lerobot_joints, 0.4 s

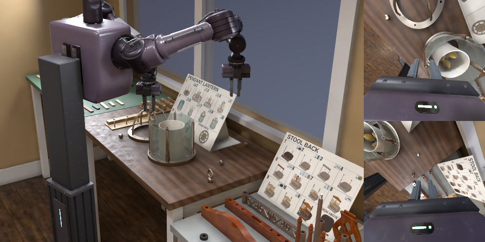R joints 128 52 -132 96 -77 21 86, 499 -334 367, 0 0 -100, 68 -74 0, 18. L joints 103 23 -122 111 -61 2 28, 403 79 221, 1 1 -100, 54 -84 0, 28. Torso joints 928. Base. Camera -988 -1392 990, 68 62 -38, 67 -74 0
{"right_j1.pos": 128.1, "right_j2.pos": 51.9, "right_j3.pos": -131.8, "right_j4.pos": 96.5, "right_j5.pos": -77.1, "right_j6.pos": 20.9, "right_j7.pos": 85.9, "right_grip.pos": 16, "left_j1.pos": 103.3, "left_j2.pos": 22.9, "left_j3.pos": -121.9, "left_j4.pos": 111.1, "left_j5.pos": -61.1, "left_j6.pos": 1.7, "left_j7.pos": 28.4, "left_grip.pos": 25, "t1.pos": 927.8, "forward.pos": 0.0, "left.pos": 0.0, "turn_left.pos": 0.0}

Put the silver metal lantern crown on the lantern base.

{"right_j1.pos": 128.1, "right_j2.pos": 52.0, "right_j3.pos": -131.9, "right_j4.pos": 96.6, "right_j5.pos": -77.0, "right_j6.pos": 20.7, "right_j7.pos": 85.9, "right_grip.pos": 16, "left_j1.pos": 104.5, "left_j2.pos": 29.5, "left_j3.pos": -127.5, "left_j4.pos": 101.0, "left_j5.pos": -58.1, "left_j6.pos": 6.6, "left_j7.pos": 11.0, "left_grip.pos": 54, "t1.pos": 929.2, "forward.pos": 0.0, "left.pos": -0.1, "turn_left.pos": 0.0}
